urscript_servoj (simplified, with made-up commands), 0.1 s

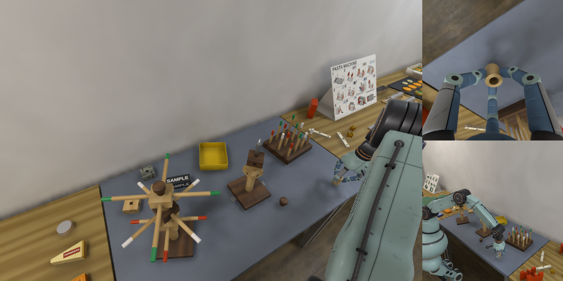R joints 68 53 75 20 52 -112, 239 -555 48, 12 7 -99, 84 52 14, 25, tips 0 -20 146, 20 11 146, -16 9 146. Torso joints 273. Base. Head -29 42. Camera 46 170 730, 65 -35 -67, -48 -88 0
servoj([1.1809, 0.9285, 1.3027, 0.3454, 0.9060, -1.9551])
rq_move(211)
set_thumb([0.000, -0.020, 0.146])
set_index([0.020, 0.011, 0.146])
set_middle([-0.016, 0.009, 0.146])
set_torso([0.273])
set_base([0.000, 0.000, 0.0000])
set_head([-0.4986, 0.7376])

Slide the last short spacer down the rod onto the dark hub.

servoj([1.1746, 0.8572, 1.3300, 0.3303, 0.9490, -1.9322])
rq_move(237)
set_thumb([0.000, -0.009, 0.141])
set_index([0.003, 0.002, 0.138])
set_middle([0.000, 0.000, 0.138])
set_head([-0.4960, 0.7381])
